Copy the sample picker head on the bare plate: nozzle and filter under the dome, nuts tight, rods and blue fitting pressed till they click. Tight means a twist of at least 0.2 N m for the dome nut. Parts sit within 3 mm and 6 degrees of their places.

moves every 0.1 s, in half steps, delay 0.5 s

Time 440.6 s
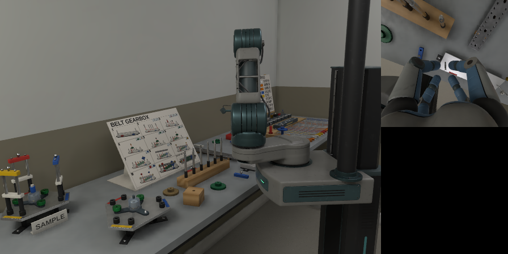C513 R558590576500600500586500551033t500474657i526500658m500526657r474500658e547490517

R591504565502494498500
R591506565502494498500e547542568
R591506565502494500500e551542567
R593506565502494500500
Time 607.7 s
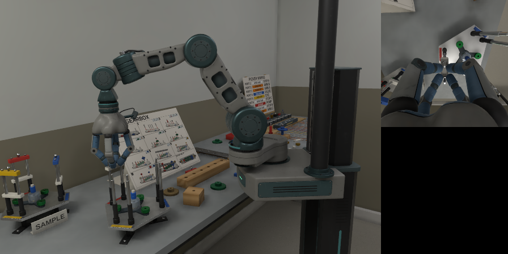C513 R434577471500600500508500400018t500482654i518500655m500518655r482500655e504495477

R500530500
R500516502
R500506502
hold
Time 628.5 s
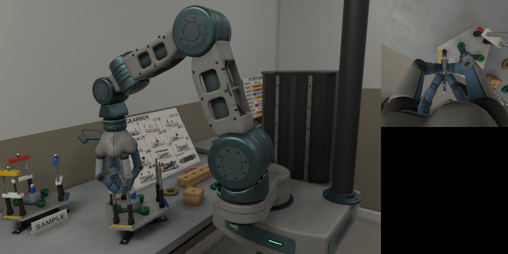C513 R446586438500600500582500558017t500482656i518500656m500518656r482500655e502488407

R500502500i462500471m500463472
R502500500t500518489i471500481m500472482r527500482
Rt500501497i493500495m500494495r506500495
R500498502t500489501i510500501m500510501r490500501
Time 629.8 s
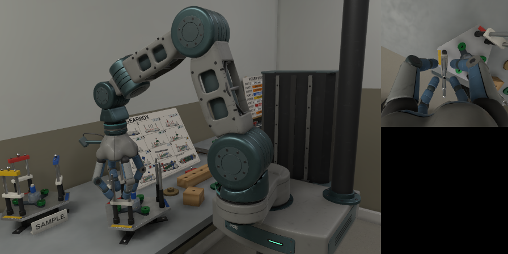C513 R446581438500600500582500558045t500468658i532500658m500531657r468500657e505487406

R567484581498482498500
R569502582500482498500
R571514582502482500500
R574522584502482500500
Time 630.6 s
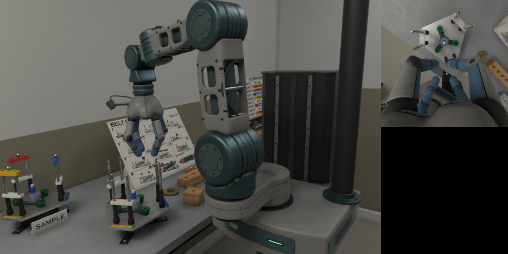C513 R467564462499600500569500572042t500469658i531500658m500531658r469500658e511485407

R558554574502482498500
R553566571502480498500
R551570567502480500500
R548570565502482500500e490518576
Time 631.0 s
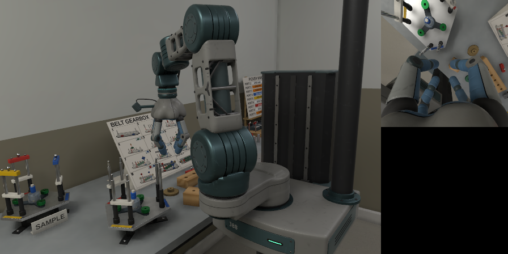C513 R482569480499600499558501581042t500469658i531500658m500531658r469500658e508486415

R544566562502484500500
R531552546502488500500
R521534529502492500500
R510516515
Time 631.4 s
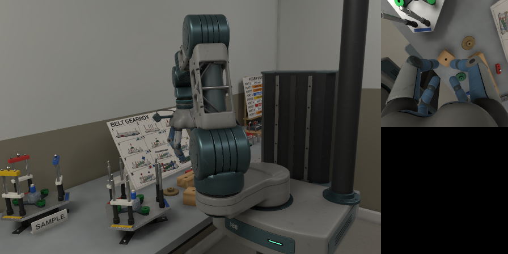C513 R494582495500600499546501589042t500469658i531500658m500531658r469500658e506489430

hold
hold
hold
hold
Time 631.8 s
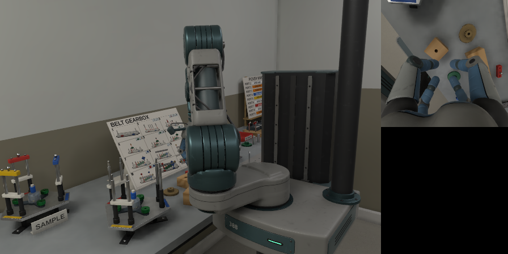C513 R501593505500600500537501593042t500469658i531500658m500531658r469500658e505493442

hold
B497500500
B493500500
B488500500
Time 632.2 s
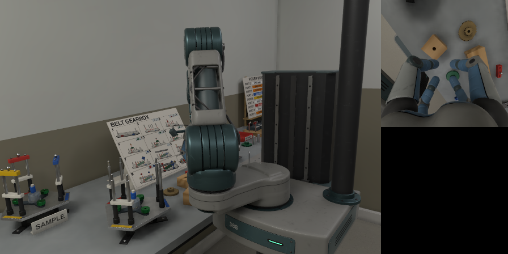C513 R501594506500600500537500593042t500469658i531500658m500531658r469500658e505493443

B483500500
B477500500
B472500500
B468500500
B464500500
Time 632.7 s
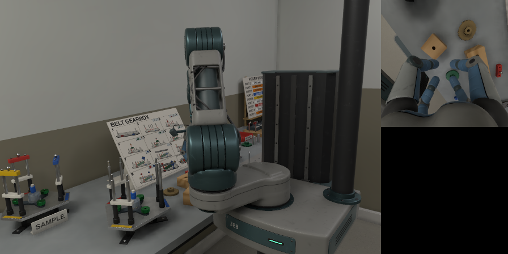C513 R503594507500600500537500593042t500469658i531500658m500531658r469500658e507493445

B459500500
B455500500
B451500500
B447500501
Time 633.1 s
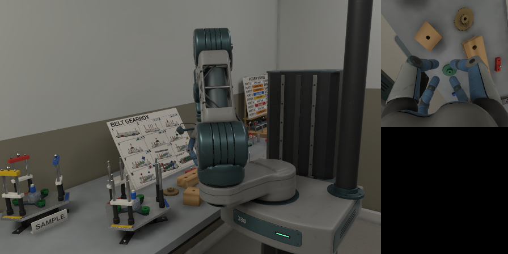C513 R510594515500600500537500593042t500469658i531500658m500531658r469500658e515493454

B444500501
B441500501
B437500501
B435500501
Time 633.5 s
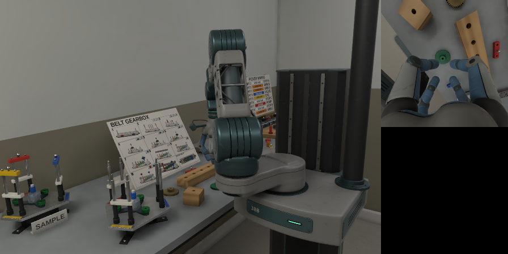C513 R522594529500600500537500593042t500469658i531500658m500531658r469500658e528493469

B433500500
B431500500
B429500501
B428500501
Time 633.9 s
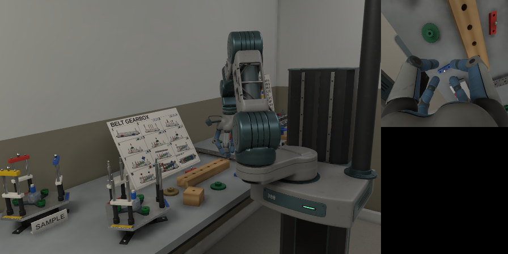C513 R539594548500600500536500593042t500469658i531500658m500531658r469500658e545493488

B427500501
B427500501
B427500501
B427500501
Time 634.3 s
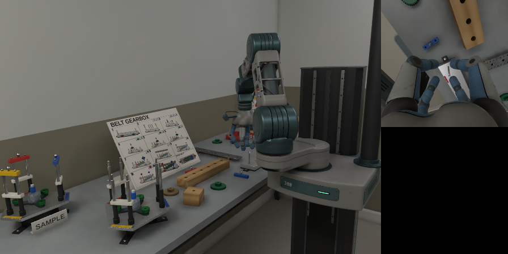C513 R558594571500600500536500593042t500469658i531500658m500531658r469500658e565493511

B427500500
B428500500
B430500501
B432500501
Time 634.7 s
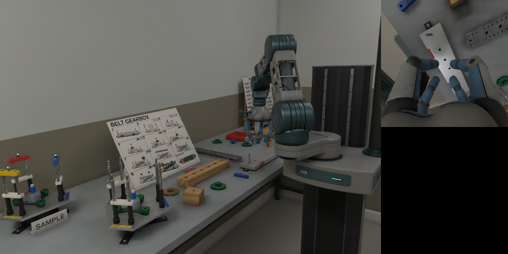C513 R579594596500600500536500593042t500469658i531500658m500531658r469500658e586493536

B433500501
B435500501
B438500501
B442500500
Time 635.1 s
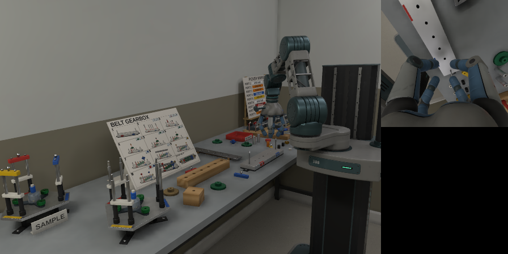C513 R600594620500600500536500593042t500469658i531500658m500531658r469500658e607493560

B445500500
B448500500
B452500501
B456500501
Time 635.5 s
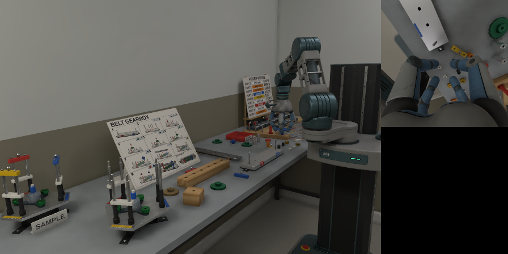C513 R619594642500600500536500593042t500469658i531500658m500531658r469500658e626493582

B460500501
B464500500
B469500500
B474500500
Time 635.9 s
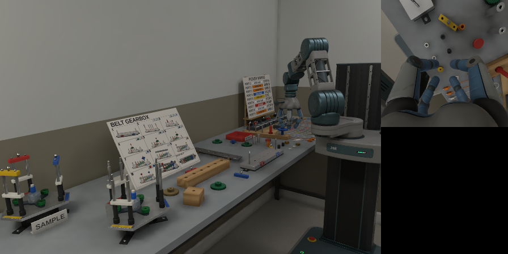C513 R635594660500600500536500593042t500469658i531500658m500531658r469500658e641493600

B479500500
B484500500
B489500500
B494500500
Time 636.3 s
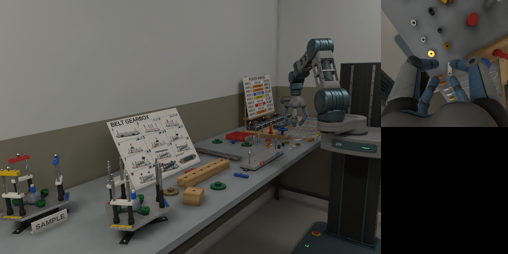C513 R646594673500600500535500594042t500469658i531500658m500531658r469500658e651493612

hold
hold
R498514500t500496500i504500500m500504500r496500500
R498530502
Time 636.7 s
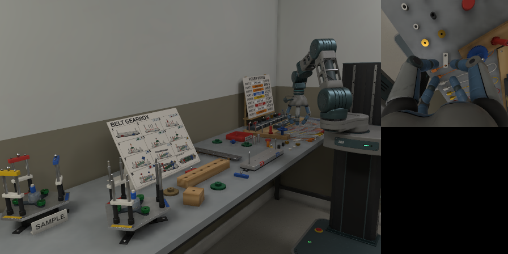C513 R651594680500600500535500594042t500469658i531500658m500531658r469500658e656493618

R498554502r497500500
R498574502
R498582500500498500500
R500578500
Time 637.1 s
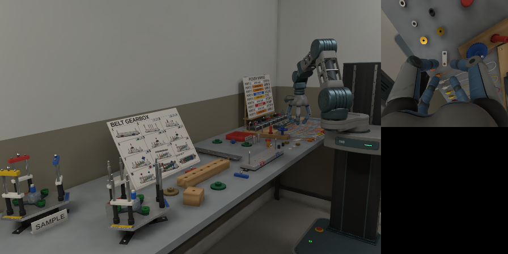C513 R652594681500600500535500594042t500469658i531500658m500531658r469500658e656493618

R500564500
R500546500
R500528500
R500516500
